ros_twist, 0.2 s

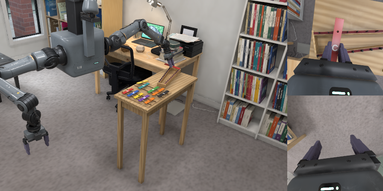R 333 -507 854, 0 0 -100, 0 100 0, 94. L 97 901 896, 39 15 -91, 13 -99 -10, 24. Base. Camera 1458 -890 1808, -60 63 -49, 70 71 6

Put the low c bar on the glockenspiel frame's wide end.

right_twist: {linear: {x: 0.000, y: 0.000, z: 0.000}, angular: {x: 0.00, y: 0.00, z: 0.00}}
right_gripper: {position: 0.094}
left_twist: {linear: {x: -0.041, y: 0.172, z: -0.023}, angular: {x: 0.06, y: 0.02, z: 0.74}}
left_gripper: {position: 0.014}
cmd_vel: {linear: {x: 0.000, y: 0.000}, angular: {z: 0.00}}
